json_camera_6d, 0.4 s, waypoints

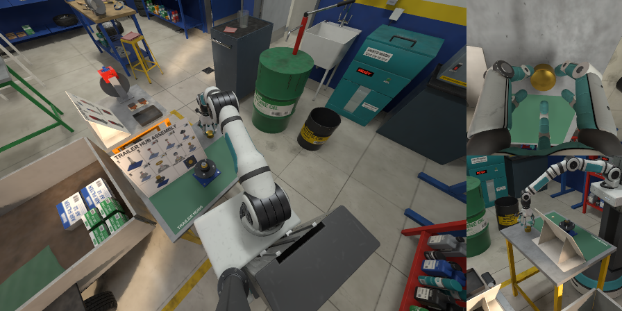R -171 -185 1112, -1 55 84, 100 7 -4, 67, tips 0 -41 147, 39 -13 147, 25 33 147, -25 33 147, -40 -13 147. Base. Camera 894, 0 -55 -84
{"arm": {"position": [-0.171, -0.185, 1.112], "rotation": [0.081, -0.833, 0.548, 0.997, 0.070, -0.039], "gripper": 0.067, "thumb": [0.000, -0.041, 0.147], "index": [0.039, -0.013, 0.147], "middle": [0.025, 0.033, 0.147], "ring": [-0.025, 0.033, 0.147], "little": [-0.040, -0.013, 0.147]}, "base": [0.000, 0.000, 0.000]}

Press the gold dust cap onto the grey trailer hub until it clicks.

{"arm": {"position": [-0.171, -0.184, 1.113], "rotation": [0.080, -0.834, 0.546, 0.997, 0.071, -0.039], "gripper": 0.067, "thumb": [0.000, -0.042, 0.147], "index": [0.040, -0.013, 0.147], "middle": [0.025, 0.034, 0.147], "ring": [-0.025, 0.034, 0.147], "little": [-0.040, -0.013, 0.147]}, "base": [0.000, 0.000, 0.000]}
